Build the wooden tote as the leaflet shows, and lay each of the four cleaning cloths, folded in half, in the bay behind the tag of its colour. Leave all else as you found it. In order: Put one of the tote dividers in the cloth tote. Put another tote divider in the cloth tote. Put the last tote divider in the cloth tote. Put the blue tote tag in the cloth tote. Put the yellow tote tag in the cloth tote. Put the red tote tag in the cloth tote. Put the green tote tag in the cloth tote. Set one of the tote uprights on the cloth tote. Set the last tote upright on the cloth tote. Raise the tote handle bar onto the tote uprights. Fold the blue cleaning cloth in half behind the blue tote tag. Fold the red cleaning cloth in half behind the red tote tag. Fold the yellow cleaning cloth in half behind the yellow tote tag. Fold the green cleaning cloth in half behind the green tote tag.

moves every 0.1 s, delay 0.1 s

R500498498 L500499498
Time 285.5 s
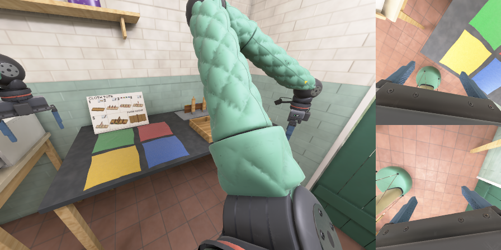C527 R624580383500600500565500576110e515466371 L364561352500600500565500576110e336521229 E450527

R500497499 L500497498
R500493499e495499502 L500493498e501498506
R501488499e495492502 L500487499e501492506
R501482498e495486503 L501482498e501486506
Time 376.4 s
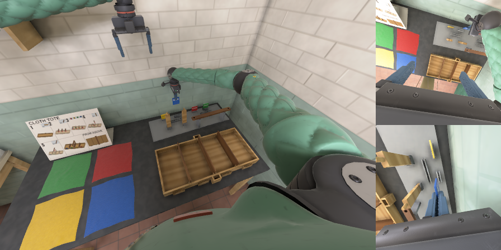C549 R476661465500600500465500594004e572576384 L444553405500600500594500534110e359513311 E480548

R504473471
R505472466
R505477461e515494498
R505484457e516495497
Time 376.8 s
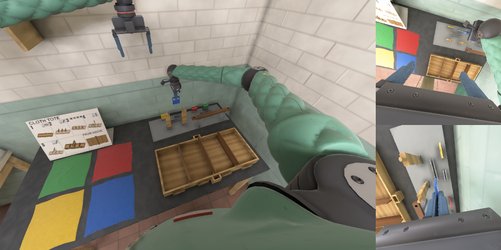C549 R478651455500600501465499594004e582572383 L444553405500600500594500534110e359513311 E480548

R506491455499501501500e515499497
R506496453
R506498452499501500500
R506499451
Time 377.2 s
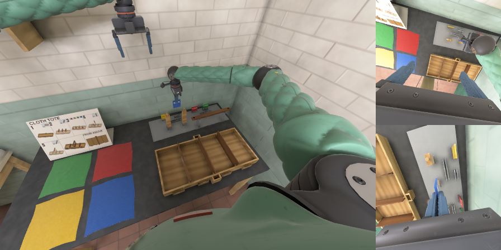C549 R480647438499600501466499594004e594570381 L444554405500600500594500534110e359513312 E480548

R506499451500501500500e511504496
R506500450500502500500e511502496
R505501451
R503503452
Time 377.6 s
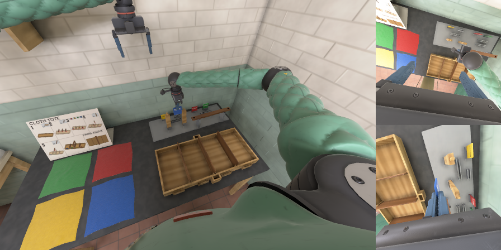C549 R483648418499600501468499595004e602570378 L444554405500600500594500534110e359513312 E480548

R503506452
R502508452
R502508452e501508498
R502508452e499506499
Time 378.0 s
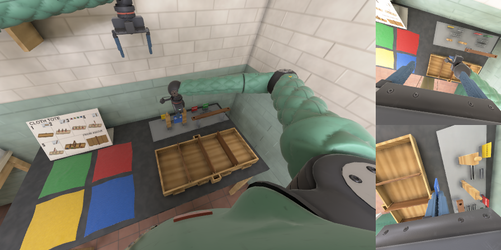C549 R484650399499600501468499595004e607573376 L444554405500600500594500534110e359514312 E480548

R502508452
R502508452
R502508451
R501508452
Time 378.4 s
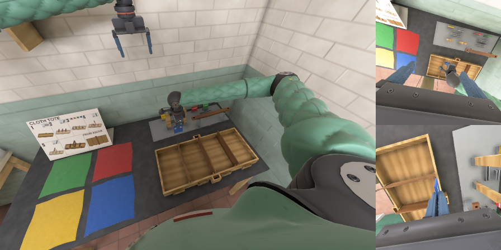C549 R485654380499600501468499595004e609575375 L444554405500600500594500534110e359514312 E480548

R501509451
R501508453e494511500
R502508453e493511500
R502508453e492512500
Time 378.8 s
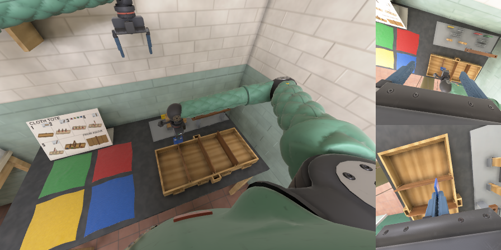C548 R486658361499600501468499595004e609580374 L444554406500600500594500534110e359514312 E480548

R502508452
R501507453
R502509451
R502509451
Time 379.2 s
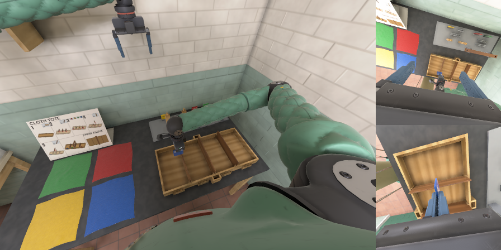C548 R487662342499600501468499595004e606586374 L444554406500600500594500534110e359514312 E480548

R502508452
R501508453e484518500
R501511453e482520499
R500514454e481523498
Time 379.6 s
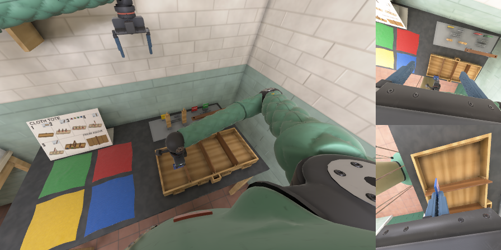C548 R488666323499600501468499595004e601594373 L444554406500600500594500534110e359514313 E480548

R499520457499500499500
R497524462
R497527473
R498525485
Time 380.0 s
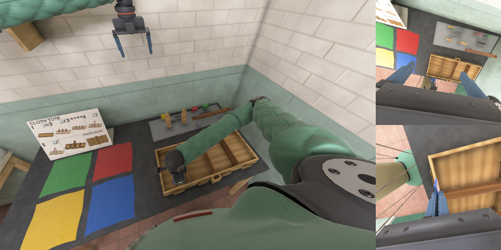C548 R487674306500600500468500595004e592606372 L444554406500600500594500534110e359514313 E480548

R499521493
R500514497
R500508498
hold
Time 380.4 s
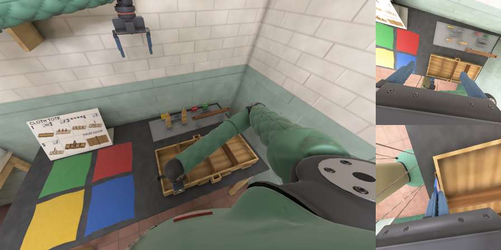C548 R487683303500600500468500595004e591612369 L444554406500600500594500534110e359514313 E480548

hold
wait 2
R499500499
R499501499
R499502499
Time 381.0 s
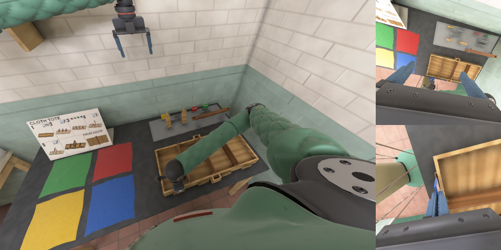C548 R487684303500600500468500595004e591613369 L444554406500600500594500534110e359514313 E480548

R499503499
R499505499
R499505499
R499505499
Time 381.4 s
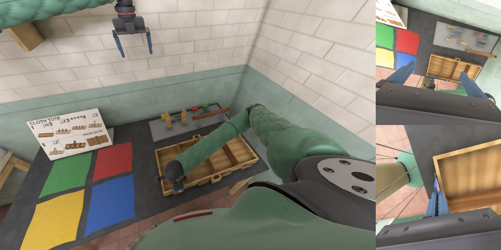C548 R487686303500600500468500595004e591613368 L444554406500600500594500534110e359514313 E480548

R499505499
R500506499
R500505498
R500505498
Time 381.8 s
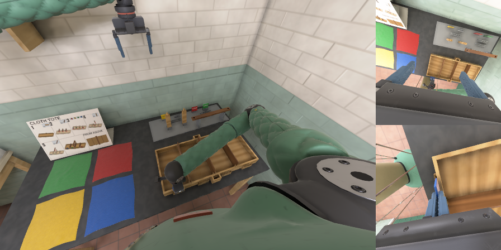C548 R486689303500600500468500595004e591615368 L444554406500600500594500534110e359514313 E480548

R500505498
R500505499
R499505499e499497502
R499505499
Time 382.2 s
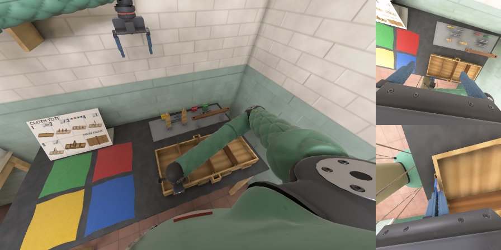C548 R487691303500600500468500595004e591616367 L444554406500600500594500534110e359514313 E480548

R499505499
R500505499
R500505498
R500505498
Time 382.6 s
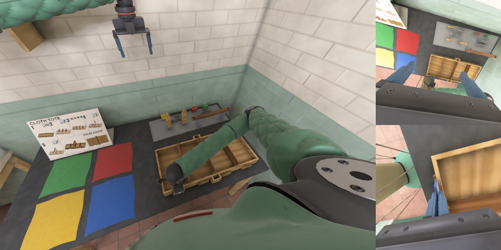C548 R486693303500600500468500595004e591616367 L444554406500600500594500534110e359514313 E480548

R500505498
R500505499
R500505499
R500505499
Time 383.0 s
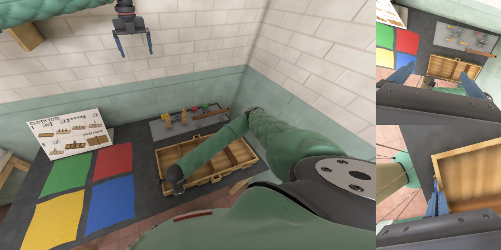C548 R486696303500600500468500595004e591617366 L444554406500600500594500534110e359514313 E480548

R499505499
R499505499
R500504499
R500502499
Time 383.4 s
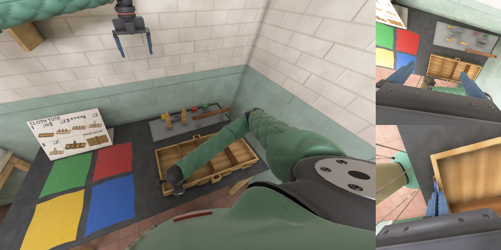C548 R486699303500600500468500595004e591618366 L444554406500600500594500534110e359514313 E480548

R500501499
hold
hold
R500499499
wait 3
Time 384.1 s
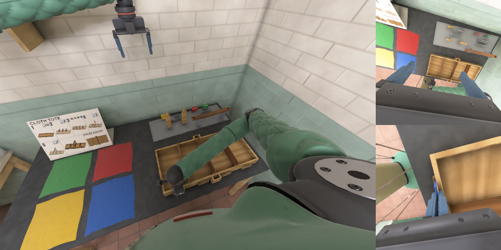C548 R486699303500600500468500595004e591618366 L444554406500600500594500534110e359514313 E480548

R499499499500500500518
hold
hold
hold
hold
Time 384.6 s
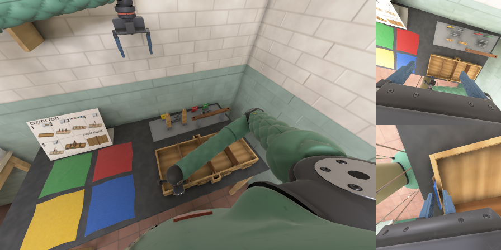C548 R486699303500600500468500595022e591618365 L444554406500600500594500534110e359514313 E480548

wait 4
R500500498501500500500
hold
hold
R500498499
R500494499
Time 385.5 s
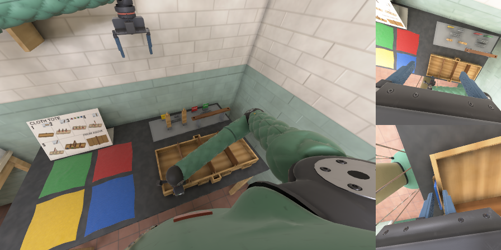C548 R486700303500600500468500595022e591619365 L444554406500600500594500534110e359514313 E480548

R500489499
R500479498
R500471499
R498464504
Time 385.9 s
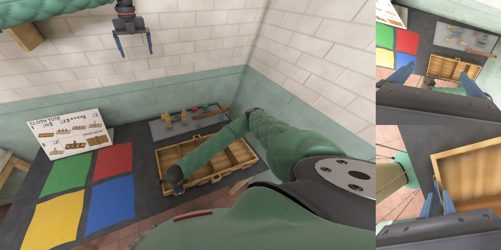C548 R487695303500600500468500595022e591617366 L444554406500600500594500534110e359514313 E480548

R496463510
R494469520e502473513
R491477531e505472513
R489484540500499500500e507472511
